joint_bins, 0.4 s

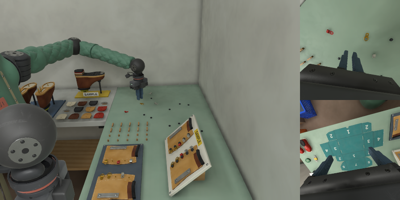R joints 5 105 1 122 106 -87 31, 548 -539 324, 0 0 -100, 0 100 0, 110. L joints 76 82 -87 113 84 -81 -14, 628 544 85, 0 0 -100, 72 69 0, 14. Torso joints 636. Base. Camera 734 -809 707, -3 90 -43, 100 1 -4

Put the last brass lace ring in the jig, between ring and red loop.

127 128 128 128 128 128 128 255 119 134 130 107 130 137 113 33 128 128 128 128
